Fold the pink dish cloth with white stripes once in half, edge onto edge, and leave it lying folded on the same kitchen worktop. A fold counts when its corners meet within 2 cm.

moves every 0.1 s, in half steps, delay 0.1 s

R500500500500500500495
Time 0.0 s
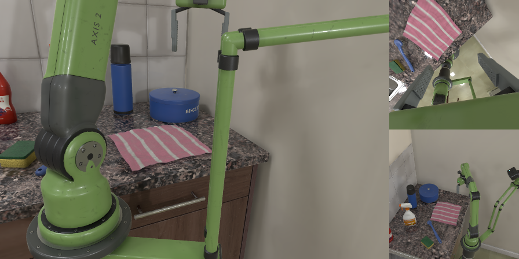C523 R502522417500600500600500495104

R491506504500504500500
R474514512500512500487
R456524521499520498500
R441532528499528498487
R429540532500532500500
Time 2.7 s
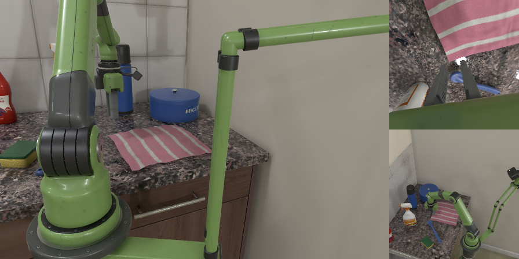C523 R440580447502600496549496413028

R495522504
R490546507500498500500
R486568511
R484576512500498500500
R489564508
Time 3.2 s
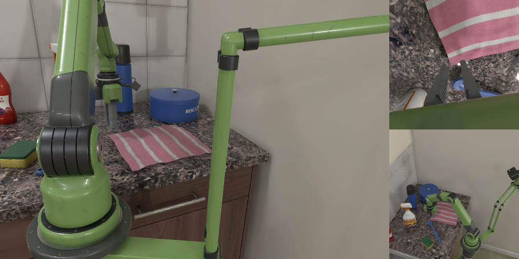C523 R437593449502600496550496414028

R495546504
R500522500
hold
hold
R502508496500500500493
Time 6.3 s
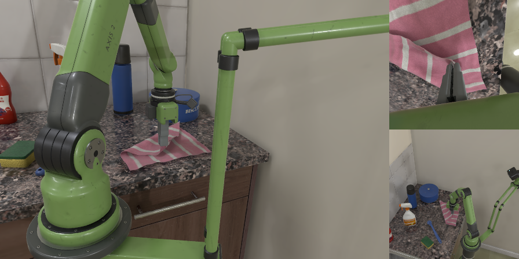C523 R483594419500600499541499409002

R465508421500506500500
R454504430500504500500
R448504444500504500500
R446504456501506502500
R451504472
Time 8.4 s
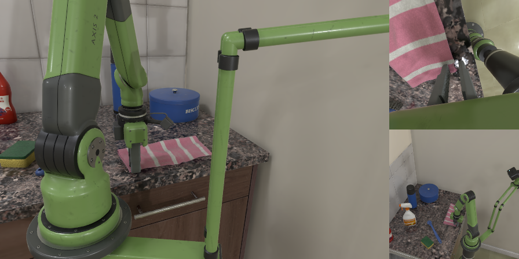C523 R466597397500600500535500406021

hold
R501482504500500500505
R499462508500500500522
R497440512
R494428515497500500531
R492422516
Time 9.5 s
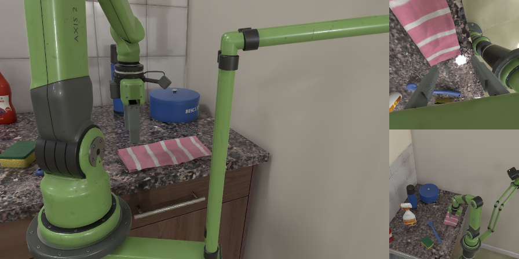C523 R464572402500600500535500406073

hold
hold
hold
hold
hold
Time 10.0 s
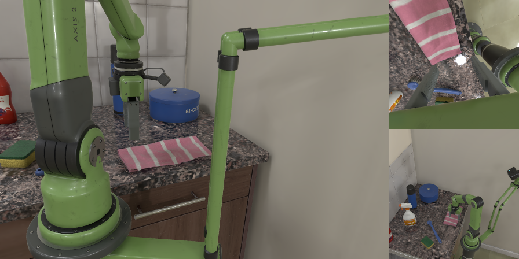C523 R464572402500600500535500406073

hold
hold
hold
hold
hold
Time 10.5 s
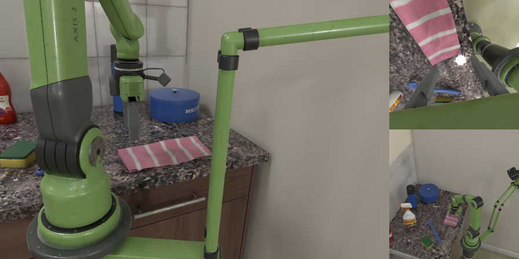C523 R464572402500600500535500406073

done
